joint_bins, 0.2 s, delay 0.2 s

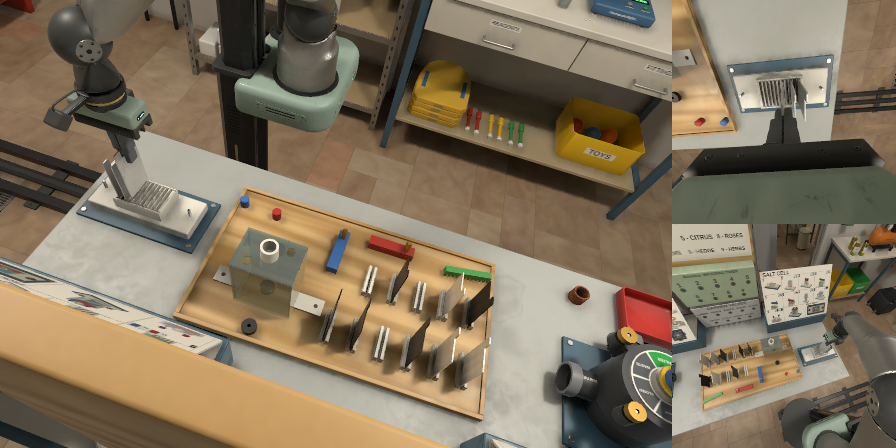R joints 86 28 -34 105 20 54 -38, -145 -455 159, 3 0 -100, -100 2 -3, 1. Torso joints 576. Base. Camera 296 -895 757, -7 59 -81, 95 28 13

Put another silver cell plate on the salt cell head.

129 129 129 129 129 126 127 0 128 128 128 128
